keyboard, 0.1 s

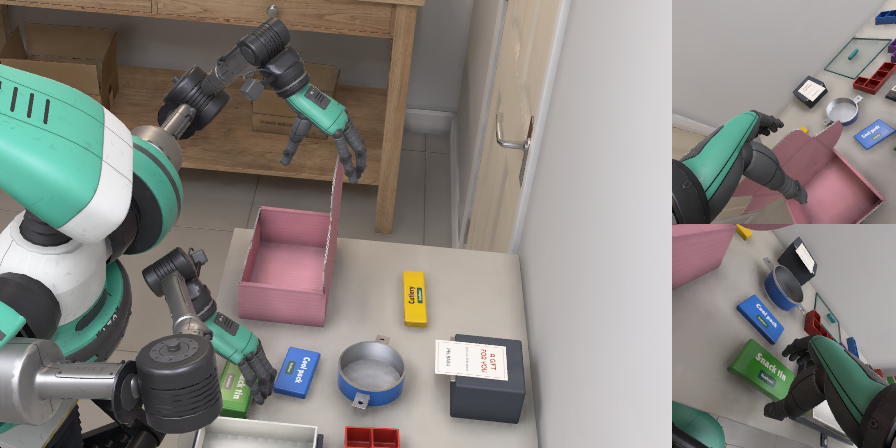R -97 1179 1117, -4 98 -18, 99 1 -16, 80, tips 15 0 125, 21 94 126, 4 94 125, -12 95 122, -28 96 107. L 26 916 1352, 0 100 0, -95 0 31, 96, tips 15 12 123, 21 -106 124, 4 -106 125, -13 -107 122, -28 -104 102. Base. Camera 2095, 3 61 79, 100 -6 0

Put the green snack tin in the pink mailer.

R> f4
